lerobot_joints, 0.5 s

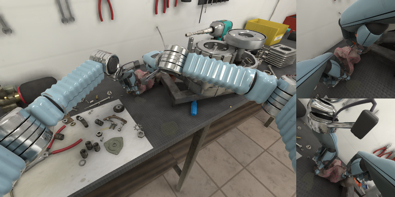R joints 55 62 -44 108 29 -67 49, 648 -218 1004, 16 -19 -97, 99 9 14, 0, tips 17 83 125, 18 95 128, 6 70 80, -10 65 58, -22 62 51. L joints 76 12 -47 53 56 -61 39, 651 -152 927, -37 -26 -89, -90 34 27, 0, tips 17 -81 126, 18 -96 128, 6 -63 78, -9 -52 70, -21 -61 53. Torso joints 391. Head -19 41. Camera 126 -27 1357, 71 -24 -66, -32 -95 0
{"right_j1.pos": 54.7, "right_j2.pos": 61.7, "right_j3.pos": -43.9, "right_j4.pos": 108.1, "right_j5.pos": 28.9, "right_j6.pos": -67.4, "right_j7.pos": 48.9, "right_grip.pos": 0, "right_thumb_x.pos": 17.3, "right_thumb_y.pos": 83.4, "right_thumb_z.pos": 125.0, "right_index_x.pos": 18.1, "right_index_y.pos": 94.6, "right_index_z.pos": 127.9, "right_middle_x.pos": 6.4, "right_middle_y.pos": 70.3, "right_middle_z.pos": 79.7, "right_ring_x.pos": -10.0, "right_ring_y.pos": 65.0, "right_ring_z.pos": 57.7, "right_little_x.pos": -21.8, "right_little_y.pos": 62.2, "right_little_z.pos": 51.2, "left_j1.pos": 75.5, "left_j2.pos": 12.0, "left_j3.pos": -47.1, "left_j4.pos": 53.2, "left_j5.pos": 56.4, "left_j6.pos": -60.6, "left_j7.pos": 38.8, "left_grip.pos": 0, "left_thumb_x.pos": 17.2, "left_thumb_y.pos": -81.2, "left_thumb_z.pos": 125.7, "left_index_x.pos": 17.6, "left_index_y.pos": -96.0, "left_index_z.pos": 127.9, "left_middle_x.pos": 5.5, "left_middle_y.pos": -63.5, "left_middle_z.pos": 78.0, "left_ring_x.pos": -8.8, "left_ring_y.pos": -52.1, "left_ring_z.pos": 70.5, "left_little_x.pos": -20.8, "left_little_y.pos": -61.0, "left_little_z.pos": 52.7, "t1.pos": 391.4, "pan.pos": -18.6, "tilt.pos": 41.3}

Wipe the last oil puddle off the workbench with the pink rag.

{"right_j1.pos": 53.6, "right_j2.pos": 61.1, "right_j3.pos": -44.2, "right_j4.pos": 108.0, "right_j5.pos": 27.5, "right_j6.pos": -66.9, "right_j7.pos": 49.5, "right_grip.pos": 0, "right_thumb_x.pos": 18.0, "right_thumb_y.pos": 101.6, "right_thumb_z.pos": 116.6, "right_index_x.pos": 22.7, "right_index_y.pos": 70.4, "right_index_z.pos": 117.7, "right_middle_x.pos": 7.5, "right_middle_y.pos": 69.4, "right_middle_z.pos": 76.6, "right_ring_x.pos": -10.3, "right_ring_y.pos": 65.3, "right_ring_z.pos": 57.5, "right_little_x.pos": -21.1, "right_little_y.pos": 62.2, "right_little_z.pos": 51.0, "left_j1.pos": 74.4, "left_j2.pos": 11.9, "left_j3.pos": -47.3, "left_j4.pos": 53.2, "left_j5.pos": 55.9, "left_j6.pos": -59.6, "left_j7.pos": 38.6, "left_grip.pos": 0, "left_thumb_x.pos": 19.4, "left_thumb_y.pos": -102.3, "left_thumb_z.pos": 116.4, "left_index_x.pos": 22.4, "left_index_y.pos": -73.0, "left_index_z.pos": 118.5, "left_middle_x.pos": 6.4, "left_middle_y.pos": -61.7, "left_middle_z.pos": 71.4, "left_ring_x.pos": -8.9, "left_ring_y.pos": -55.9, "left_ring_z.pos": 64.8, "left_little_x.pos": -20.7, "left_little_y.pos": -60.9, "left_little_z.pos": 52.7, "t1.pos": 391.4, "pan.pos": -18.6, "tilt.pos": 41.3}
